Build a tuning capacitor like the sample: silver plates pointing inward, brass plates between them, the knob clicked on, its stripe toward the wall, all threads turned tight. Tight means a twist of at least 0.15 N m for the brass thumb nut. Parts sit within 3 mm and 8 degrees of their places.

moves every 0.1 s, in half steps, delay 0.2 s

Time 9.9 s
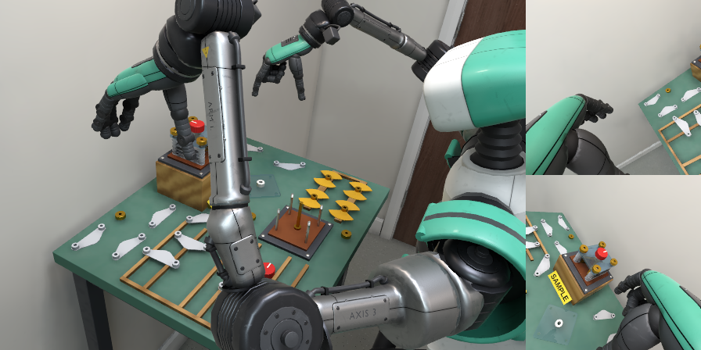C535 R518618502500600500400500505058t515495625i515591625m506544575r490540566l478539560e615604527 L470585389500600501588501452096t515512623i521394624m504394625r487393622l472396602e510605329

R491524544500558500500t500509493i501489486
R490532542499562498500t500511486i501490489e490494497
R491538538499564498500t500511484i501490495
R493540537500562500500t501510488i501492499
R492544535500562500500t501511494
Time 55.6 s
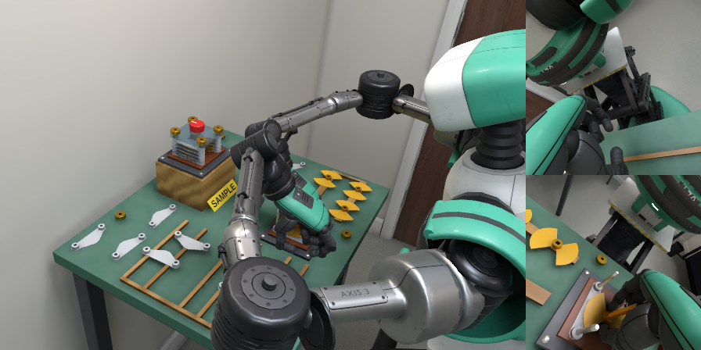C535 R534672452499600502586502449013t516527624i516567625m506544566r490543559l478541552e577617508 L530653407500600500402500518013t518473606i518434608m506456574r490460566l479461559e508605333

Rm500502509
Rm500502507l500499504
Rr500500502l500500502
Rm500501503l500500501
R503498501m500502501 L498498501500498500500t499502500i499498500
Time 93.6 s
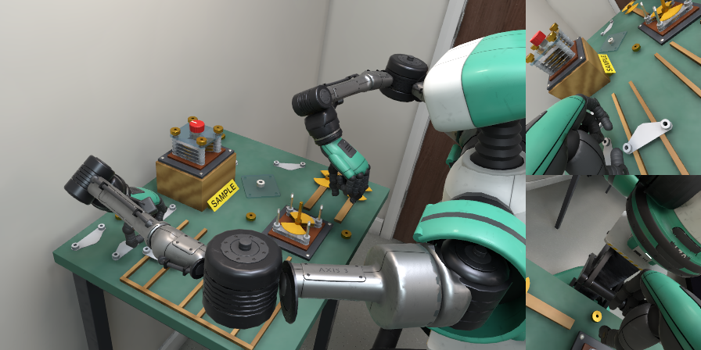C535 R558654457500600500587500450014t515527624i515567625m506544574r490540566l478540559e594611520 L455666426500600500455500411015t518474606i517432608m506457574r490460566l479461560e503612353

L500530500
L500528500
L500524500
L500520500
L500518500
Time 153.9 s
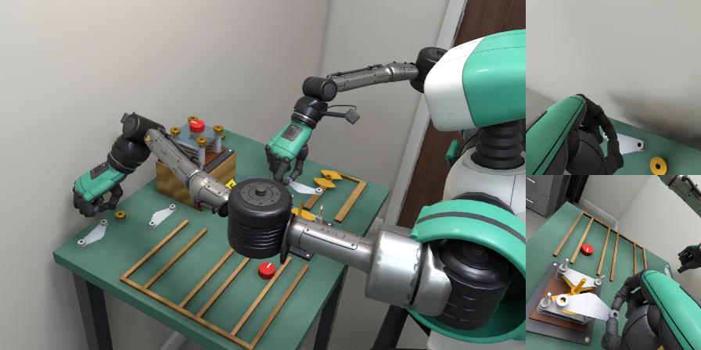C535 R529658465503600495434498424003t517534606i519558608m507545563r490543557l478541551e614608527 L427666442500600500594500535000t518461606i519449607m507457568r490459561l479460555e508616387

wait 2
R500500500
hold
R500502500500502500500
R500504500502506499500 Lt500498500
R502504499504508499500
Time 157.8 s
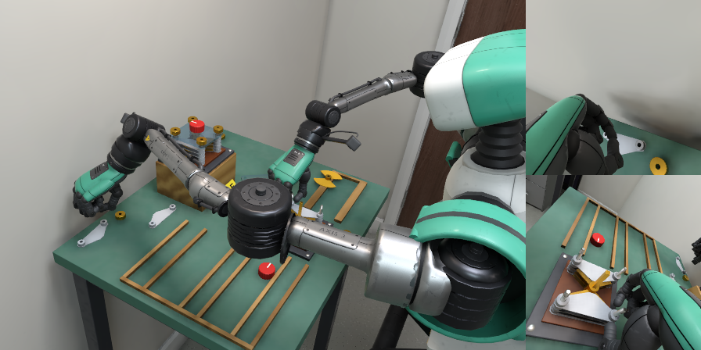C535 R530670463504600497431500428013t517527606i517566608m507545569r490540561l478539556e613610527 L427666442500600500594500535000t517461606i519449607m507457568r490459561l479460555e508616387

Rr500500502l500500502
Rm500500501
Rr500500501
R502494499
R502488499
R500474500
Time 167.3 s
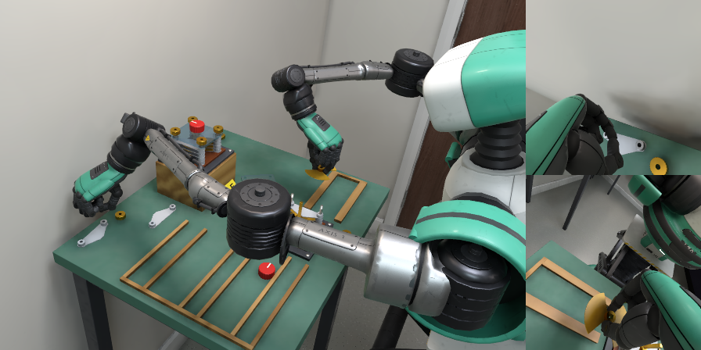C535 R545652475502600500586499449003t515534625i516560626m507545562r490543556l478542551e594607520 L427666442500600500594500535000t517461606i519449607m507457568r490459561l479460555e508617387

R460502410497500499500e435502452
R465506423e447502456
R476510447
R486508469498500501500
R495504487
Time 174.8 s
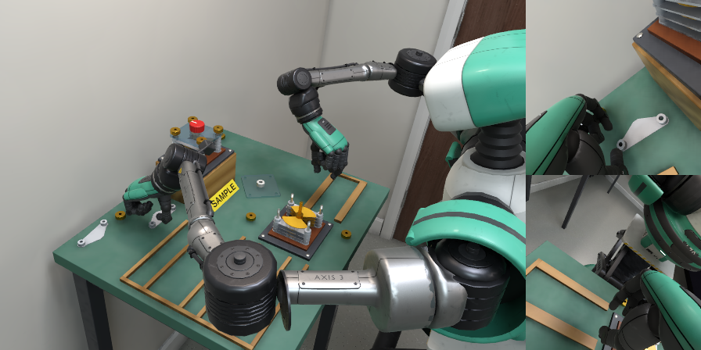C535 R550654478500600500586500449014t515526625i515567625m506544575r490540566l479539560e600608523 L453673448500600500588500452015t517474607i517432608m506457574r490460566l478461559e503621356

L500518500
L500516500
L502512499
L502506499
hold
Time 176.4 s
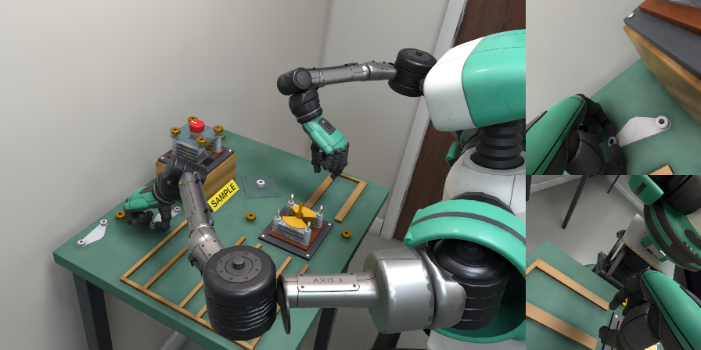C535 R550654478500600500586500449014t515526625i515567625m506544575r490540566l479539560e600608523 L452678448500600500588500453004t517469607i519443609m507457574r490460566l478461559e503623356

L500496500m500500497
L500488500t500496498i501506497m500500497r500500497l501500498
L500478500m500500497r500500497l500500498
L500470500m500500497l500500498
L500468500m500500497r500500497l500500498
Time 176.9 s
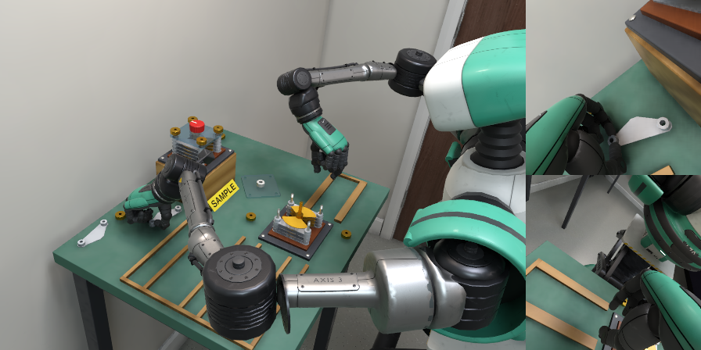C535 R550654478500600500586500449014t515526625i515567625m506544575r490540566l479539560e600608523 L452676448500600500588500453002t518467606i519443608m507457569r490460561l479460555e503622356

L500474500m500500497l500499498
L500484500m500500497r500499497l500499498
hold
Lm500499498l500499498
Lr499499499
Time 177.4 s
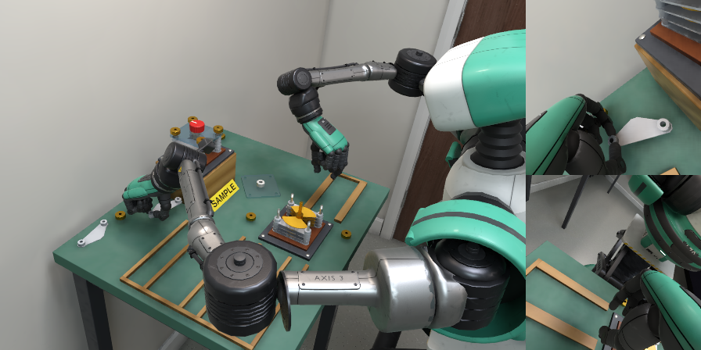C535 R550654478500600500586500449014t515526625i515567625m506544575r490540566l479539560e600608523 L452671448500600500588500453002t518467606i519442608m507457565r490459558l478459553e503620356

hold
L506496493500502500500
L515490484500508500500m500499499r500499499
L531480469500516500500e503486452
L551470455502528499500e507482429
L571464450502538499500
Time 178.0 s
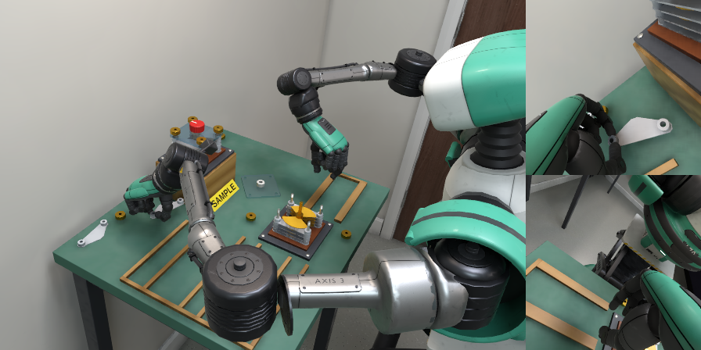C535 R550654478500600500586500449014t515526625i515567625m506544575r490540566l479539560e600608523 L456669445500600500585500448003t518467606i519442608m507455563r490458556l478458551e503619351

L584464451500546500500
L592466461500552500500
L594470471499556498500
L596476483499558498500
L598478493501558497500e514492469
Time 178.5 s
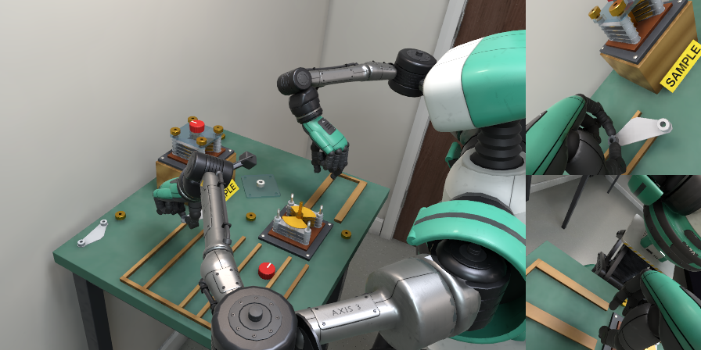C535 R550654478500600500586500449014t515526625i515567625m506544575r490540566l479539560e599608523 L477661434499600501557501418003t518467606i519442608m507455563r490458556l478458551e508617331

L599482503501558497500e508492482
L600486511502558499500
L599492525502556499500
L598496538499554498500
L590500545499548498500
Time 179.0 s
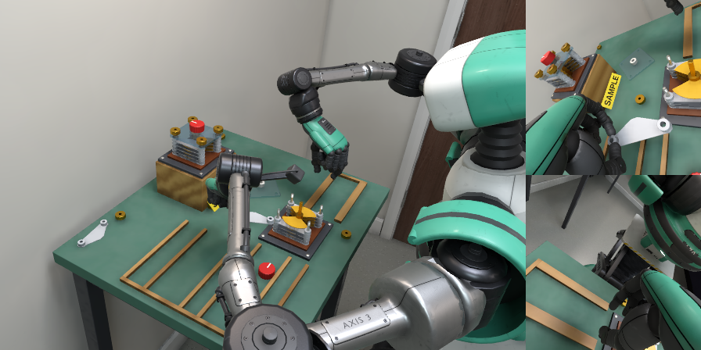C535 R550654478500600500586500449014t515526625i515567625m506544575r490540566l479539560e599608523 L503657436499600502509502400003t518467606i519442608m507455563r490458556l478458551e510616327

L574502549502540499500
L555504544502528499500e484502549
L535504532501518497500e488498537
L519502516
L507502506500502500500
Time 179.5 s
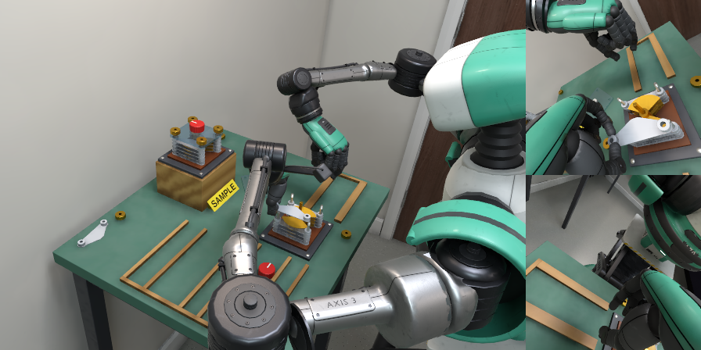C535 R550654478500600500586500449014t515526625i515567625m506544575r490540566l479539560e599608523 L520657447500600502477502403003t518467606i519442608m507455563r490458556l478458551e505617340

hold
hold
hold
L500502500
L500504500
L500508500
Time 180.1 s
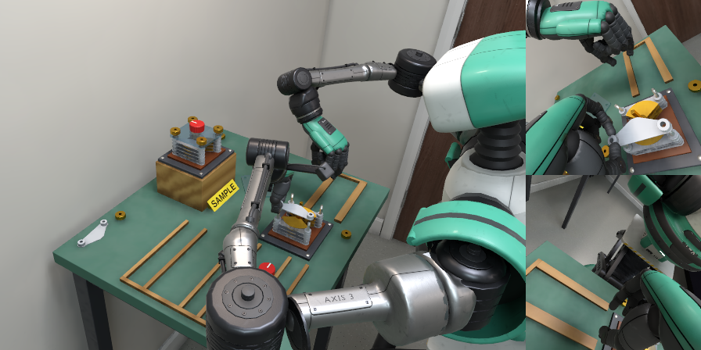C535 R550654478500600500586500449014t515526625i515567625m506544575r490540566l479539560e599608523 L521658448500600502476502403003t518467606i519442608m507455563r490458556l478458551e505617341

L502508499
L502508499
L500508500
L500510500
L500510500
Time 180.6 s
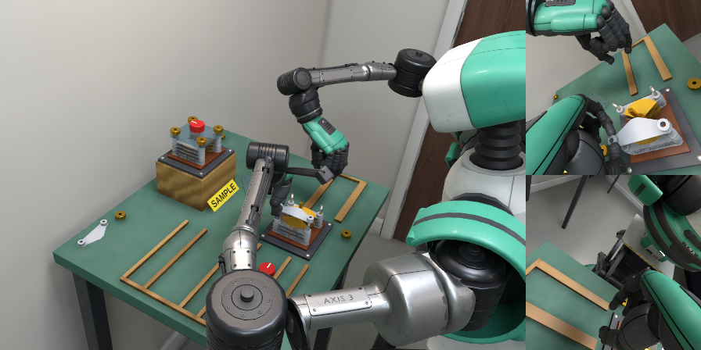C535 R550654478500600500586500449014t515526625i515567625m506544575r490540566l479539560e599608523 L521660448500600502476502403003t518467606i519442608m507455563r490458556l478458551e505618341

L502506499
hold
L500500500
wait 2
L500504500
L500510500
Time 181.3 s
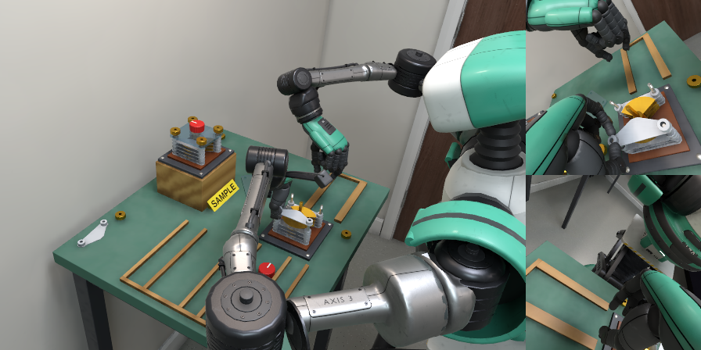C535 R550654478500600500586500449014t515526625i515567625m506544575r490540566l479539560e599608523 L521662448500600502476502403003t518467606i519442608m507455563r490458556l478458551e505619341

L500516500
L500516500
L500514500
L500510500t500498499i500505498r500499500
Lt500499499i500502499
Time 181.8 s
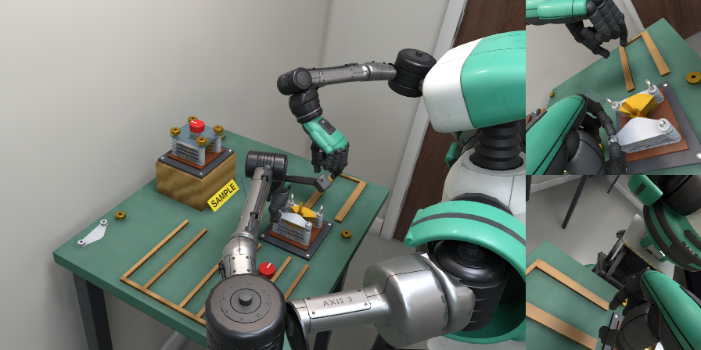C535 R550654478500600500586500449014t515526625i515567625m506544575r490540566l479539560e599608523 L521665448500600502476502403003t518467606i519443608m507455563r490458556l478458551e505620341

L500500500t500501500i500499500r500501500
Lt500502500i500498500r500501500
L500500500t500503500i500498500
Lt500503500i500498500
Lt500505500i500493499m500501502r500500501l500501501
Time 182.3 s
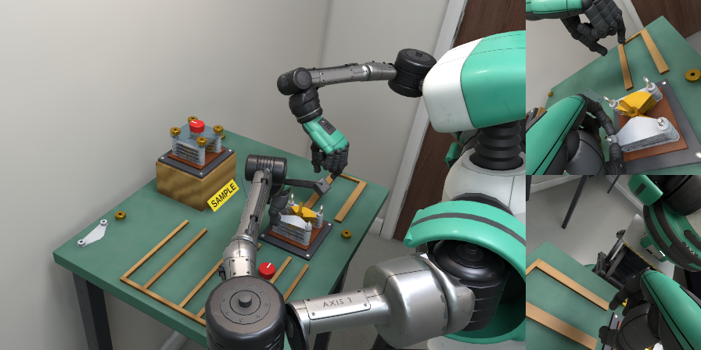C535 R550654478500600500586500449014t515526625i515567625m506544575r490540566l479539560e599608523 L521666448500600502476502403005t518468607i519441608m507455563r490458556l478458551e505621341

Li499493499m500501505r500502503l501502503
Lt500502500m500500506r500501506l501502505
Lm500500506l500501504
Lm500500506r500500503
Lm500501505r500500502l500500502
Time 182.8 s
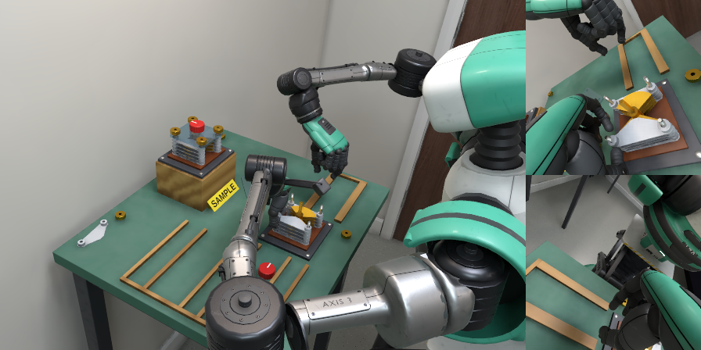C535 R550654478500600500586500449014t515526625i515567625m506544575r490540566l479539560e599608523 L521666448500600502476502403014t518473606i518433608m507456568r490460561l479461555e505621341

Lr500500502
Lr500500502l501500502
Lr500500502
L502496499t499501500i499499500r500500502l500500502
R505496502500504500500 L500486500
R512492504500510500500 L493476498501498502500i500499500l500500501
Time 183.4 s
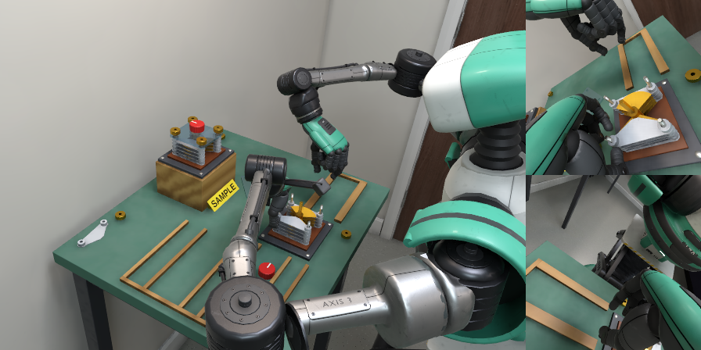C535 R550654478500600500586500449014t515526625i515567625m506544575r490540566l479539560e599608523 L521666448500600502476502403014t518473606i517433608m507457574r490460565l479461559e505621341

R521490505500518500500 L470478494501490502500
R528488507500526500500 L443486489500482500500
R533490507500532500500 L415492485500474500500
R533492507500534500500e557496515 L399498482500470500500e507492478
R533494507500536500500 L390500481500468500500
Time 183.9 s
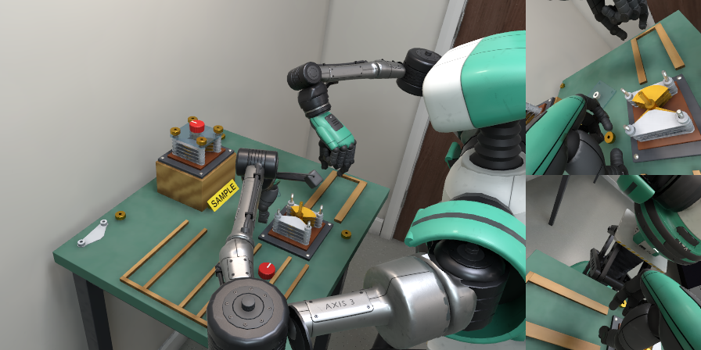C535 R556652479500600500575500434014t515526625i515567625m506544575r490540566l479539560e608608526 L510662446499600503488502401015t517474606i517432608m507457574r490460566l478461559e506619338

R531496508500536500500 L390500479502466499500
R531500510499536498500 L390504479503466501500
R531502510499534498500 L389504482501468502500
R533504507500534500500 L390506481501468502500
R533506507498534501500 L390506481501468502500e497496510
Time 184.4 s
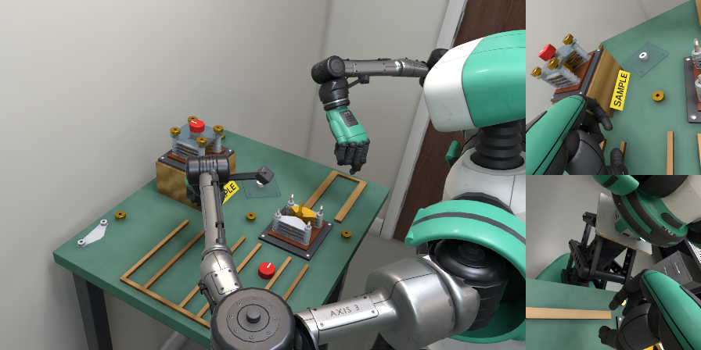C535 R564651481500600501550500413014t515526625i515567625m506544575r490540566l479539560e624609529 L480662441499600503518503402015t517474606i517432608m507457574r490460566l478461559e507619335

R531508508498530501500 L390506481501468502500e495494515
R526508507500524500500 L390504481501470504500e493498522
R519508506500518500500 L390508481501470504500e493502526
R512506504500512500500 L389508482501470504500
L391512483501470502500
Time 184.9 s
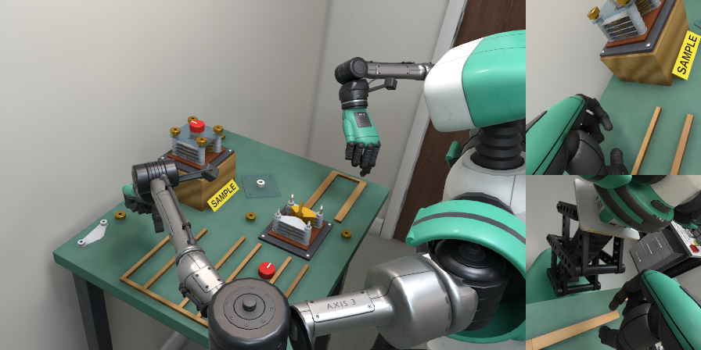C535 R571653483499600500527500404014t515526625i515567625m506544575r490540566l479539560e639611529 L451664435497600504545505411015t517474606i517432608m507457574r490460566l478461559e506619340

L393512483501472502500
L402510483501476502500
L418510486501482502500
L441506492501488502500
R502500499 L464504496500492504500
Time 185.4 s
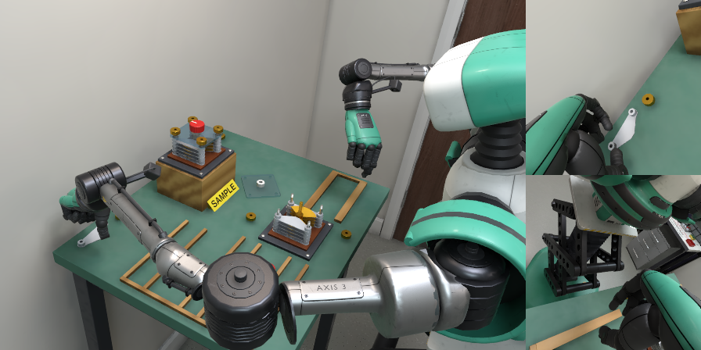C535 R572654483500600500525500403014t515526625i515567625m506544575r490540566l479539560e641611528 L425667430497600504564505423015t517474606i517432608m507457574r490460566l478461559e503620353

L483500500
hold
hold
L500500500500500500500
hold
hold
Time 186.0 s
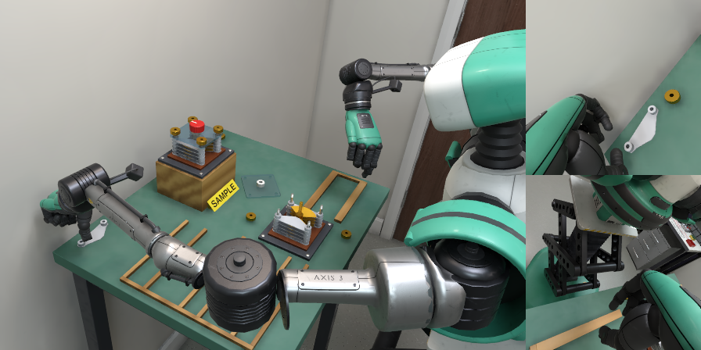C535 R572654483500600500525500403014t515526625i515567625m506544575r490540566l479539560e641611528 L420667430495600504567506426015t517474606i517432608m507457574r490460566l478461559e503621358

L503504501
L503512501
L501522502
L501528502
L500528500
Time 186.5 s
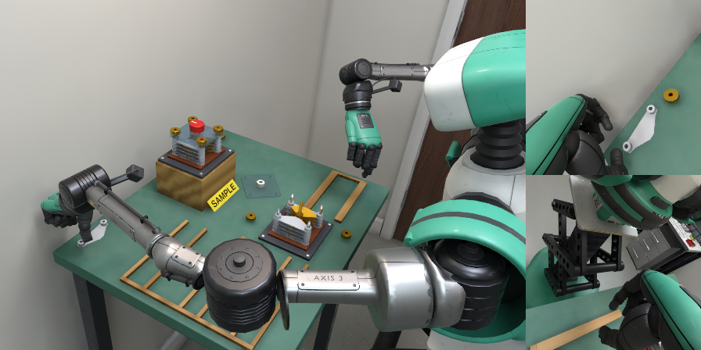C535 R572654483500600500525500403014t515526625i515567625m506544575r490540566l479539560e641611528 L420669430495600504567506426015t517474606i517432608m507457574r490460566l478461559e503622358

L500524500
L500520500
L502520499
L500516500
L501510502
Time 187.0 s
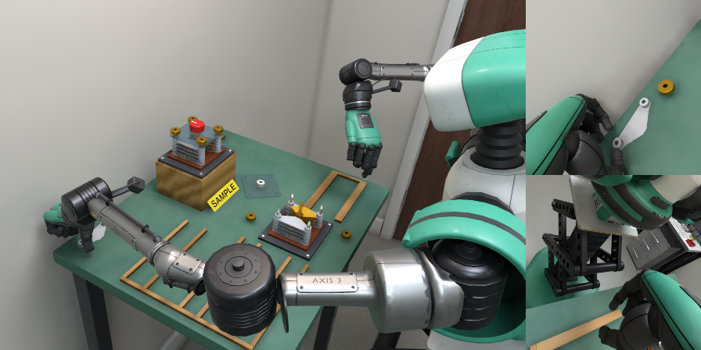C535 R572654483500600500525500403014t515526625i515567625m506544575r490540566l479539560e641611528 L420676430495600504567506426015t517474606i517432608m507457574r490460566l478461559e503625359

L501504502e499496498
Le499494498
hold
Lt501497500i500503500
Lt500495500i500505500
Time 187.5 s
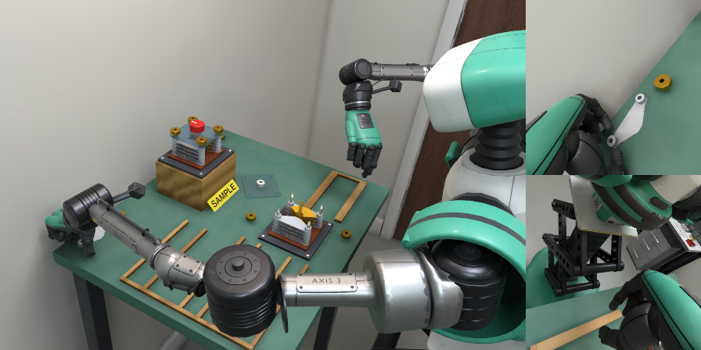C535 R572654483500600500525500403014t515526625i515567625m506544575r490540566l479539560e641612528 L420678430495600504567506426015t517474606i517432608m507457574r490460566l478461559e503625359

hold
Lt500497500i500505500
Li501505500
Lt501499500i501505500
Lt500498500i500505500
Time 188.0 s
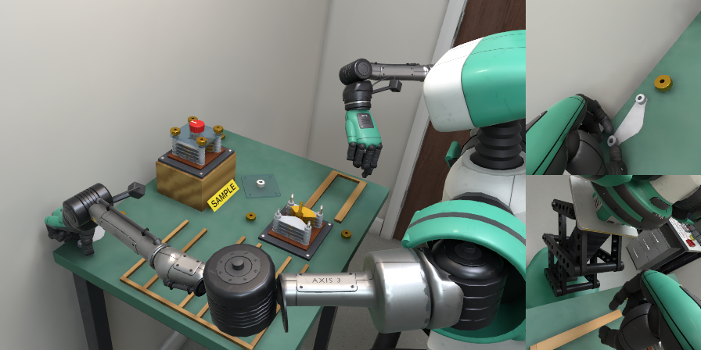C535 R572654483500600500525500403014t515526625i515567625m506544575r490540566l479539560e641612528 L420678430495600504567506426007t517469607i518438608m507457574r490460566l478461559e503625359

Lt500497500i500505500
Li500501500
Lt500499499i500502499
Lt501497497i501504497m500500497r500500497l500500497
Ll501500497
Lt500495498i501505498m500500497r500500497
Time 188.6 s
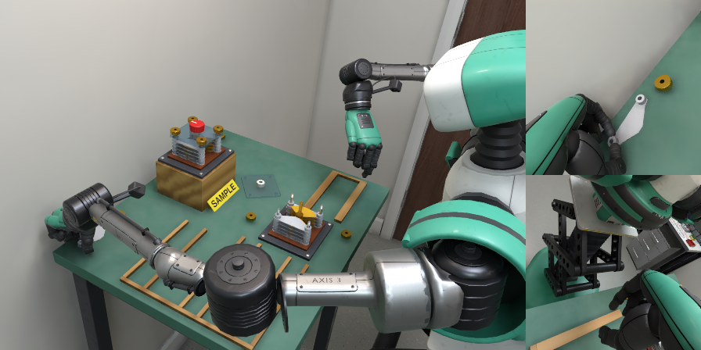C535 R572654483500600500525500403014t515526625i515567625m506544575r490540566l479539560e641612528 L420678430495600504567506426003t518467606i518442608m507456573r490460565l478461559e503625359

L500492500m500500497r500500497l501499498
L500482500m500500497l501499498
L500472500m500500497r500500497l500500498
L502468499m500500497r500500497l500500498
L502472499
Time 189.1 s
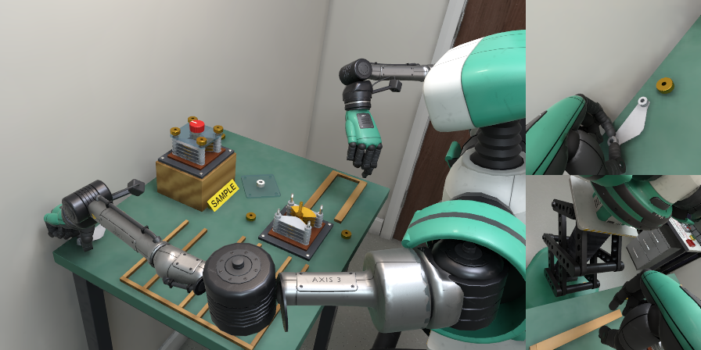C535 R572654483500600500525500403014t515526625i515567625m506544575r490540566l479539560e641612528 L420675430495600504567506426002t517467607i519443608m507456568r490460561l479460555e503623359

L499480498t501496498i501506497m500500497r500499497l500499498
L499490498
L500496500
Lm500499498r499499499l500499499
hold
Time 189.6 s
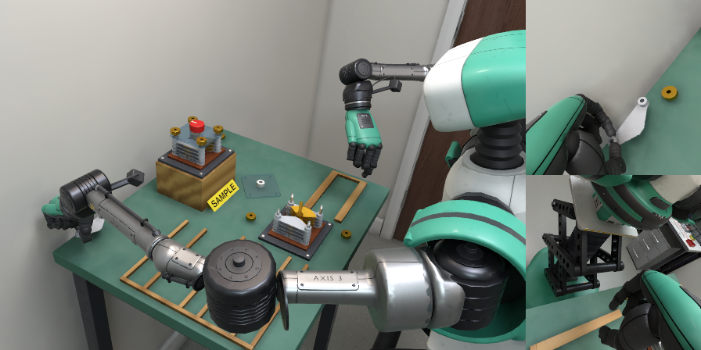C535 R572654483500600500525500403014t515526625i515567625m506544575r490540566l479539560e641612528 L420671430495600504567506426002t518467607i518443608m507456564r490459557l479459552e503622358

L503498501
L511490502500504500500r500499499l500500499
L524480506500508500500
L545466513502516499500
L566456518501526497500
L581450521501532497500
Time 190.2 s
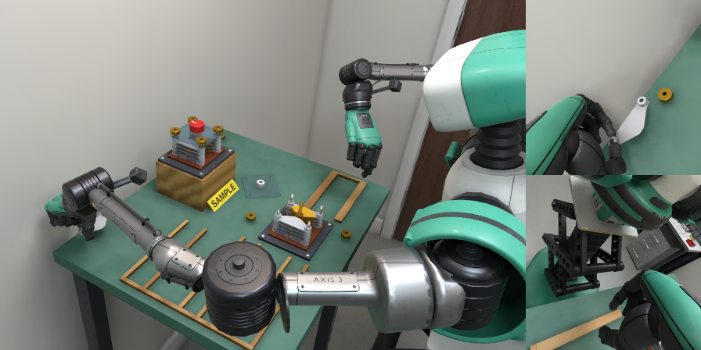C535 R572654483500600500525500403014t515526625i515567625m506544575r490540566l479539560e641612528 L423668431495600504563506423003t518467607i518443608m507455563r490457556l478458551e503621354

L588450525501538497500e503484467
L591454526503542497500e502488476
L591458526502544495500e503490484
L593462525500544496500
L595464526500546496500
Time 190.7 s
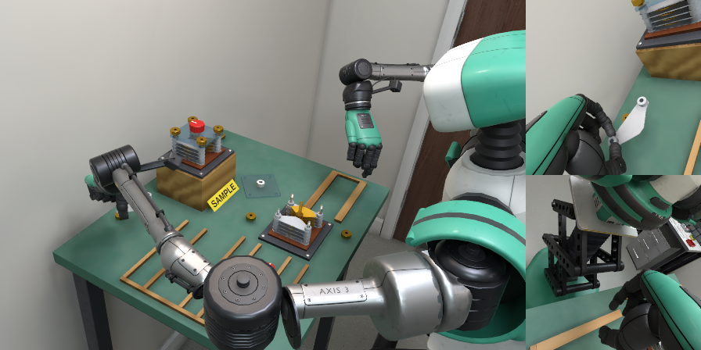C535 R572654483500600500525500403014t515526625i515567625m506544575r490540566l479539560e641612528 L445656438498600507536507407003t518467607i518443608m507455563r490457556l478458551e504618346

L596470528500548496500
L596474528500548496500
L597478530500548496500
L599480529500548494500
L599484529500548494500e495498527
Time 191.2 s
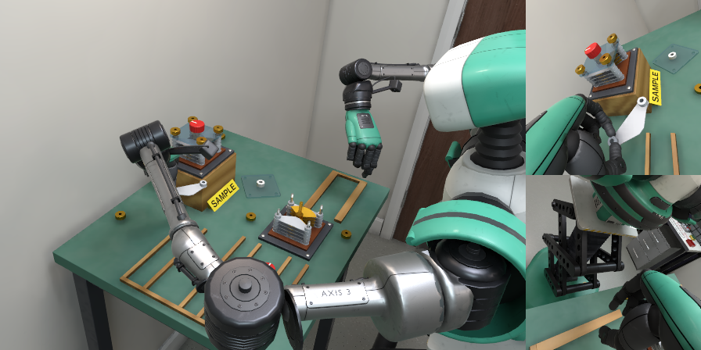C535 R572654483500600500525500403014t515526625i515567625m506544575r490540566l479539560e641611528 L470648445503600506495506400003t518467607i518443608m507455563r490457556l478458551e504618347

L599488529500548496500e496494529
L596494528499548496500e497502537
L598498527499548496500e497506544
L600508528499546496500
L599514529499544496500
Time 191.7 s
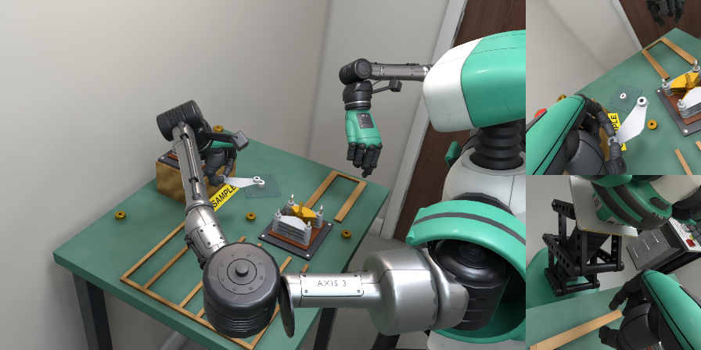C535 R572654483500600500525500403014t515526625i515567625m506544575r490540566l479539560e641612528 L496645452508600503453506412003t518467607i518443608m507455563r490457556l478458551e503618356

L596522528499542496500
L593528527499538496500
L581532523499532498500
L566534518499524498500e506512534
L545528511499516498500
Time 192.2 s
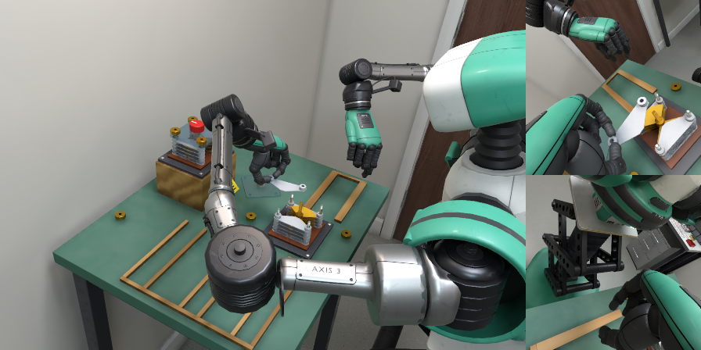C535 R572654483500600500525500403014t515526625i515567625m506544575r490540566l479539560e641612528 L521651460511599498424507436003t518467607i518443608m507455563r490457556l478458551e504622368

L526516507500508500500
L512508504500504500500
hold
L500500500
hold
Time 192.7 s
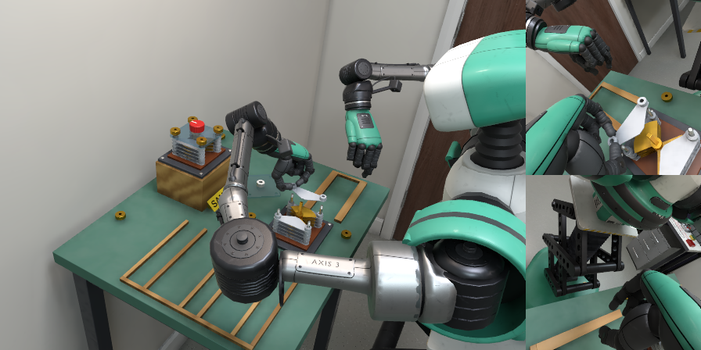C535 R572654483500600500525500403014t515526625i515567625m506544575r490540566l479539560e641611528 L530656462511599496417507444003t518467607i518443608m507455563r490457556l478458551e504624372

hold
L499504498
L499508498497498499500
L500510500
L502510499
L502510499
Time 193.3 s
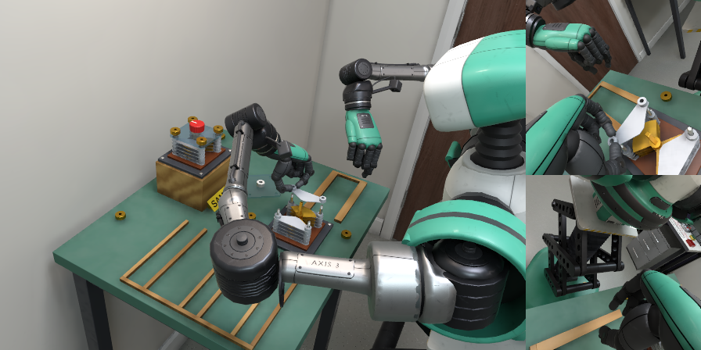C535 R572654483500600500525500403014t515526625i515567625m506544575r490540566l479539560e641611528 L530658462512599495418507443003t518467607i518443608m507455563r490457556l478458551e505624372

L499508498498500501500
L500508500
L500508500500500500500
L500508500
L500508500
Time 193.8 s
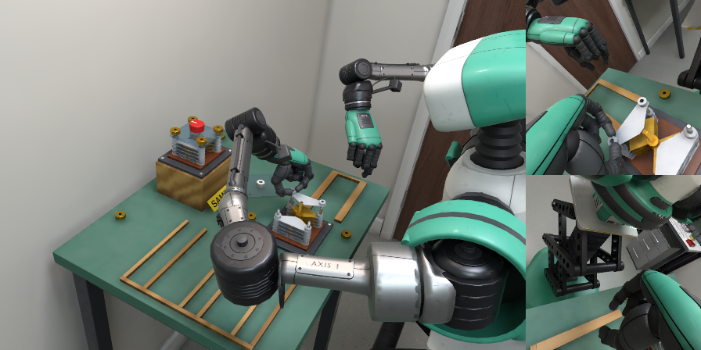C535 R572654483500600500525500403014t515526625i515567625m506544575r490540566l479539560e641611528 L530660462512599494418506443003t518467607i518443608m507455563r490457556l478458551e505626372

hold
hold
hold
L500506500
L500512500
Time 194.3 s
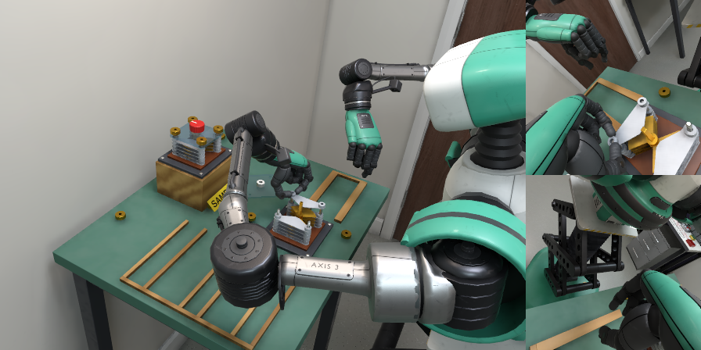C535 R572654483500600500525500403014t515526625i515567625m506544575r490540566l479539560e641611528 L530661462512599495418506443003t518467607i518443608m507455563r490457556l478458551e505626372

L500516500
L500516500
L500514500
L500510500t500497498i501504497
Lt500499499i500502499
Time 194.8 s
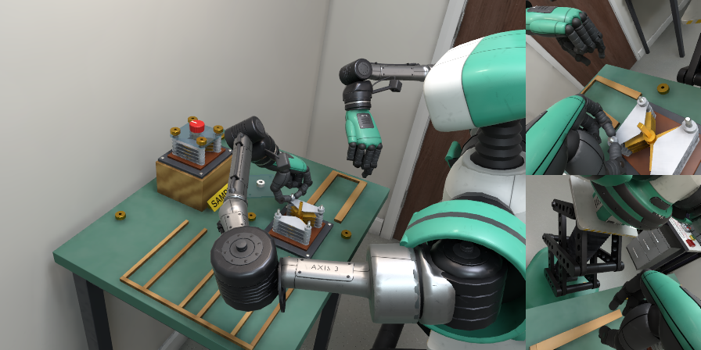C535 R572654483500600500525500403014t515526625i515567625m506544575r490540566l479539560e641611528 L530665462512599495418506443003t518467607i518443608m507455563r490457556l478458551e505628372

Lt500501500i500499500
Lt500502500i500499500
Lt500503500i500498500
Lt500503500i500498500
Lt500505500i499493500m500500502r500501501l500501501
